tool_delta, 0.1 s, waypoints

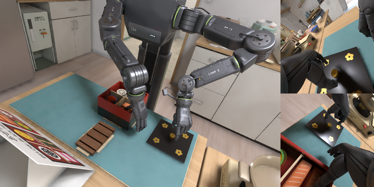R 51 479 479, -34 91 23, 76 41 -51, 81, tips 13 -10 103, 18 89 104, 4 89 105, -10 90 102, -24 87 86. L 230 498 449, 0 100 0, -2 0 100, 34, tips 12 -7 105, 13 -72 106, 5 -36 62, -9 -34 55, -18 -33 50. Base. Camera 1281, 10 59 80, 99 -17 0

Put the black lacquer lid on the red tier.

R500500499499500502500t500500500i500499500m500500500r500499500l500500500 L501500499500500499499t500500500i500500500m500500499r500499499l500500500 B500500500
